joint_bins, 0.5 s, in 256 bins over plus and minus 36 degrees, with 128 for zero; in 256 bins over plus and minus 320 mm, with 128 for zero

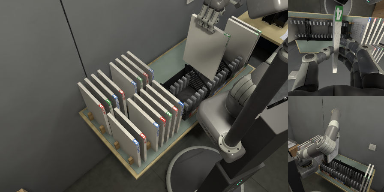R joints 83 54 124 111 -82 124 -105, 408 -23 574, -2 9 -100, -30 95 9, 10, tips 0 -17 175, 30 17 178, 0 16 178, -30 16 178. Torso joints 977. Base. Camera -269 612 1261, 53 -23 -82, -42 -91 -2

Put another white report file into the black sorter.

147 137 87 99 100 129 59 0 128 128 128 128 128 128 128 128 128 128 128 128 128 128 128 128
